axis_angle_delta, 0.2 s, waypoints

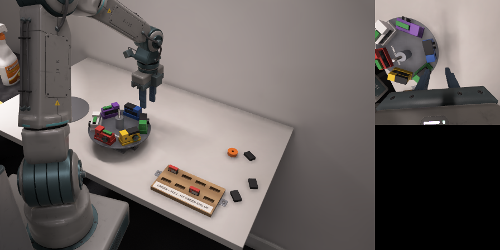R 520 -59 138, 0 0 -100, 95 -32 0, 39. Camera -363 -355 759, 78 14 -61, 23 -97 8

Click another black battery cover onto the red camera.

position: -0.1 -11.5 -1.0; rotation: 0.00 -0.01 -1.00 4.0
